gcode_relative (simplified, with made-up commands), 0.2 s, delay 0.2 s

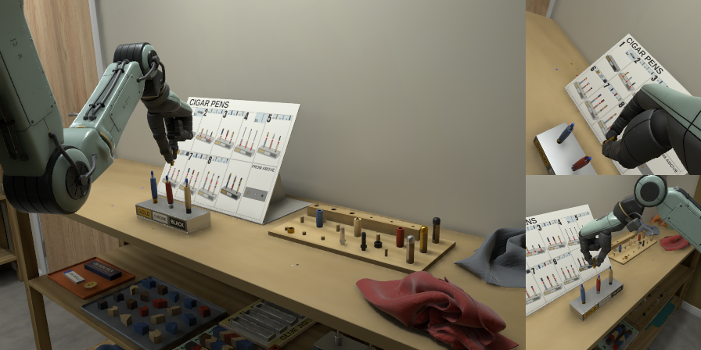R 433 439 168, 6 6 -100, 68 73 9, 0, tips 19 45 149, 22 67 150, 8 54 76, -13 51 67. Camera 134 -702 414, 41 88 -26, 90 -43 -4

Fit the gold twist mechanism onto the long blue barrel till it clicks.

G91 G1 X-8.6 Y13.9 Z-5.6 A0.1 B0.0 C-0.7 S0.0
